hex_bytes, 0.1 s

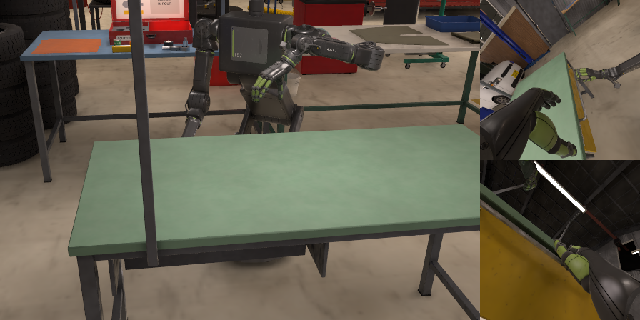R -190 832 1746, 15 11 -98, 3 -99 -10, 0, tips 65 95 80, 23 80 105, 5 81 108, -13 78 106, -36 112 97. L 108 598 1793, -7 100 -4, 91 8 40, 88, tips 15 5 124, 21 -98 126, 4 -98 125, -12 -98 121, -28 -99 105. Base. Camera 1529, 1 43 90, 100 -1 0

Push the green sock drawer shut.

800800800800800800FFF800800800800800800800800800800800800800800800800800800800800800152800800800800800800800800800800800800800800800800800800
